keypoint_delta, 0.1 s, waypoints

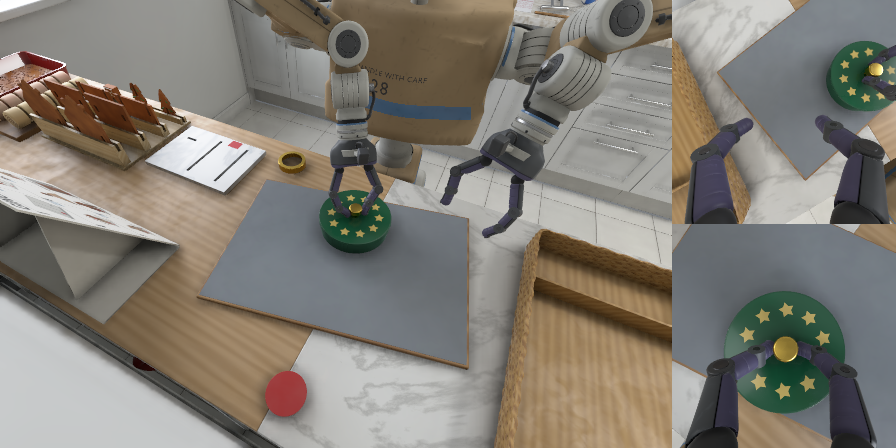R 48 505 458, 8 87 -49, -99 0 -16, 20, tips 0 -17 144, 0 19 145. L 234 418 373, -40 87 -29, -60 -1 80, 73, tips 0 45 146, 0 -45 147. Base. Camera 1427, 1 77 64, 100 -1 0

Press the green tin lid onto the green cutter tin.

R500511499484502501512502506t500524488i500464481 L499500499498500504503500497t500500500i500499500 B500500500
